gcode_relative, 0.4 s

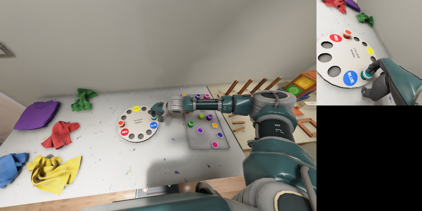R 487 -43 63, -2 4 -100, 71 70 1, 44, tips 15 17 124, 24 76 125, 6 75 124, -10 40 65, -22 39 59. Base. Camera 127 -12 654, 61 -6 -79, -11 -99 0

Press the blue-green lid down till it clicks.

G91 G1 X-4.3 Y-2.0 Z-15.4 A0.0 B0.0 C0.0 S45.1
M100 (middle) -0.1 1.2 0.3
